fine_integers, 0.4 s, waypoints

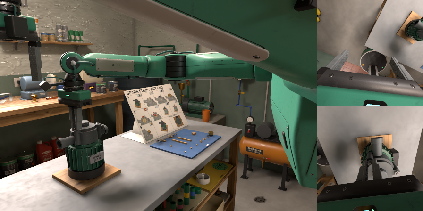R 742 -79 1038, 1 1 -100, 98 -21 0, 12. L 657 194 1225, 0 0 -100, 0 -100 0, 110. Base. Camera 229 518 1265, 33 -92 -21, -94 -34 -1
74179,-7942,103838,-24408,-19747,-135,1174,65715,19420,122469,31412,13,-31,11000,0,0,0

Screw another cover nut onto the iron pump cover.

74251,-7999,103738,-26858,-16281,-119,0,65733,19373,122455,31431,11,-19,11000,1,-4,-2
